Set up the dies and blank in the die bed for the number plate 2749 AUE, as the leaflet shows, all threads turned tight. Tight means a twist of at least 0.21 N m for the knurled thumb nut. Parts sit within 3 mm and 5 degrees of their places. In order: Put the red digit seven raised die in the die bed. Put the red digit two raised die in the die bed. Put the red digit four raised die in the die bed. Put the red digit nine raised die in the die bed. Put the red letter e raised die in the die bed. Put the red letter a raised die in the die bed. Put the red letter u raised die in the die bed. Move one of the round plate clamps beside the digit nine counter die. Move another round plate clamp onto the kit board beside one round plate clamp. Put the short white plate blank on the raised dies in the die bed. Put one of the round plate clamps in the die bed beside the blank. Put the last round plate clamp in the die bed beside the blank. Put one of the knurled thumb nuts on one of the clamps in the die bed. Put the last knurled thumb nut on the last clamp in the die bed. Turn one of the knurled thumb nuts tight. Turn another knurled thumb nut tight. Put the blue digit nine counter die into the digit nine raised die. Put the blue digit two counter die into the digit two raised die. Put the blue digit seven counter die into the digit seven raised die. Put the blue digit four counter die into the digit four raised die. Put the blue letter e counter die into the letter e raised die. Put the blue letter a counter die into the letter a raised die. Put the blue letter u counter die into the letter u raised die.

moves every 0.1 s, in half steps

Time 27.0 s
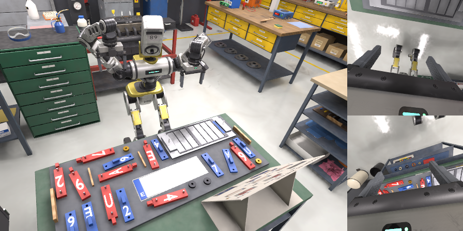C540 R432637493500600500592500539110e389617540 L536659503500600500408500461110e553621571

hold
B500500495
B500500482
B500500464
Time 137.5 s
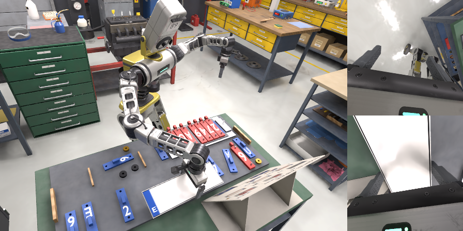C540 R532701374497600506449494586109e471652405 L593674572500600500468500405110e558641630

R509418574498446500500
R510450592498416500500
R512476596498402498500
R512490590500400498500
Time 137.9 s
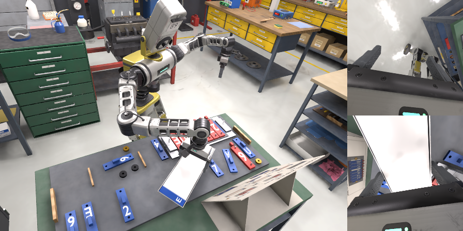C540 R534692393496600501409496540109e466647404 L593674572500600500468500405110e558641630

R511498584500400498500
R512500580500402498500
R510500576501402496500
R510500576503402496500
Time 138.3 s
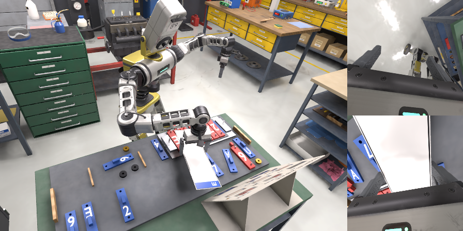C540 R536692410498600498406498467109e466648404 L593674572500600500468500405110e558641630

R510500576502402498500
R510500576502402498500
R510500576502400498500e524498505
R510500578504400499500e526496505
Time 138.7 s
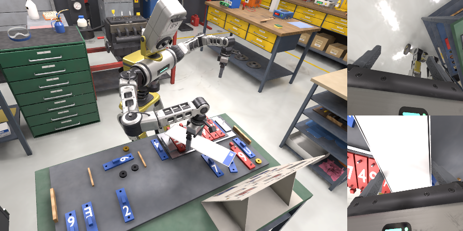C540 R538692426500600500454500411109e470648405 L593674572500600500468500405110e558641630

R511500584504402499500
R511502588504404499500
R512510590504408501500
R511518588504418501500
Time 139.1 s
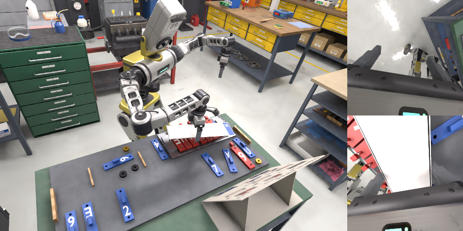C540 R541693446499600503523503403109e478649407 L593674572500600500468500405110e558641630

R507526570502440500500
R504526545502462500500
R503516523502482500500
hold
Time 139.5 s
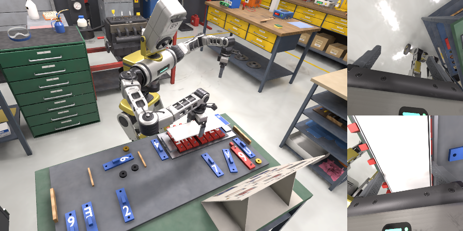C540 R542698454498600503546504411109e485652410 L593674572500600500468500405110e558641630

R500500500
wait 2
R500504500
R500512500
R500516500
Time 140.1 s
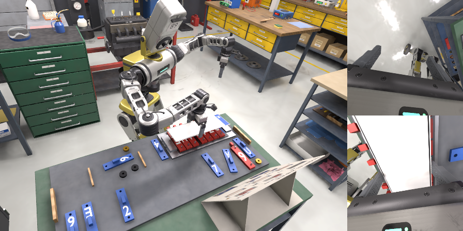C540 R541699454498600503546504411109e485653410 L593674572500600500468500405110e558641630

R500516500
R500516500
R500516500
R500516500
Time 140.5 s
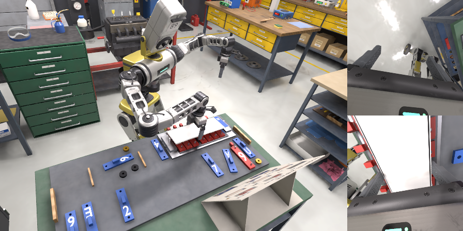C540 R541703454498600503546504411109e484654410 L593674572500600500468500405110e558641630

R500516500
R500516500
R500514500
R500510500
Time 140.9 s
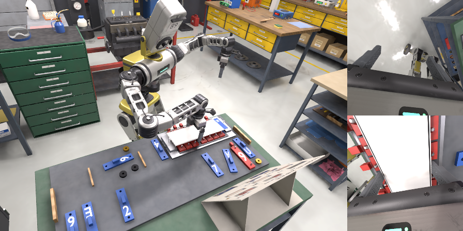C540 R541706454498600503546504411109e484656410 L593674572500600500468500405110e558641630

R500506500
hold
hold
R500502500502500500510
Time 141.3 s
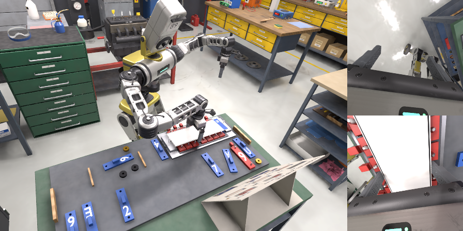C540 R541707454498600503546503411109e484656410 L593674572500600500468500405110e558641630

hold
R500500498
R500498498
R500490498
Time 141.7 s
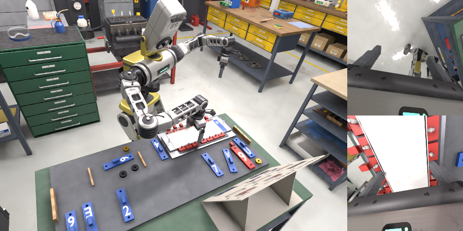C540 R541707454498600504546504411110e484656410 L593674572500600500468500405110e558641630

R500480500
R500470500
R500466498
R502466498
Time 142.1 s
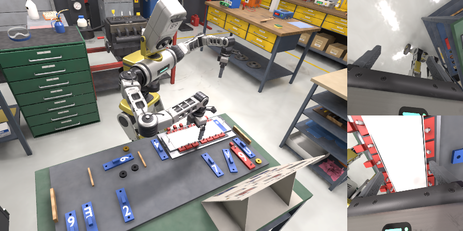C540 R541701454498600504546504411110e484654410 L593674572500600500468500405110e558641630

R502470498
R500482500
R500492500
R500498500
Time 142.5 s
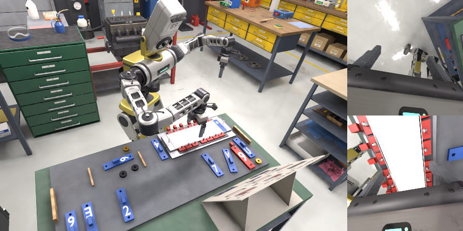C540 R542697454498600504546504411110e484652410 L593674572500600500468500405110e558641630

hold
hold
R482488486500498500460
R460478469500500500460
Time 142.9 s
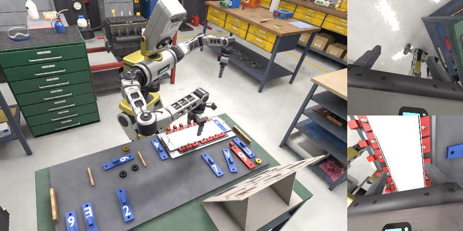C540 R539695451498600504546504411075e483651409 L594674572500600500468500405110e558641630

R432480449498500498460
R410490434498500500478
R397496424e366486474
R394498420498500500500
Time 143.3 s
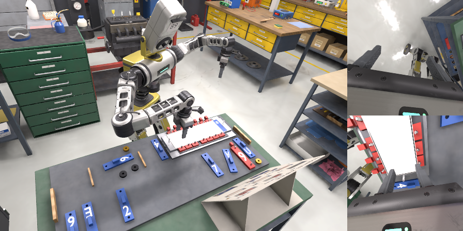C540 R520693437499600503546503411048e460649403 L593674572500600500468500405110e558642630

R394500420
R396500420
R394502420498500502500
R394500420
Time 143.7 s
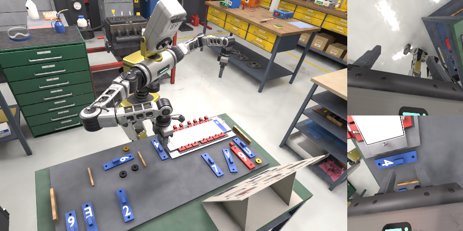C540 R497693419500600501546501411048e429646407 L593674572500600500468500405110e558642630

R396504420498498500500
R397510422
R406522429498500500500
R421536439
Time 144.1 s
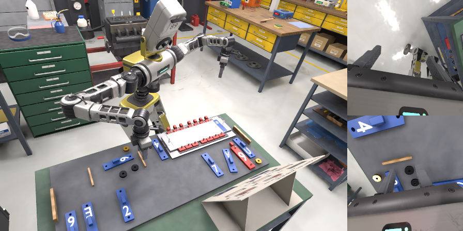C540 R476696403501600501547500412048e407642419 L593674572500600500468500405110e558642630

R445540459498500502500
R467536475
R485520488
hold
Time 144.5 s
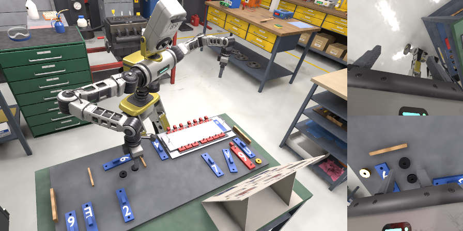C540 R469702398500600500547500412048e402640423 L593674572500600500468500405110e558642630

R500500500
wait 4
R502500502
hold
hold
